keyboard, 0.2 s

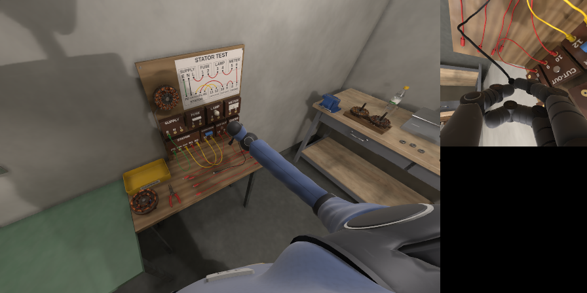R 123 686 781, 21 71 67, -81 -25 53, 0, tips 0 -10 173, 15 10 173, -15 -25 120. Base. Head -20 45. Camera 931, 0 71 70, 100 0 0

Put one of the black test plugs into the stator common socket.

> a40 f10 s22 q7
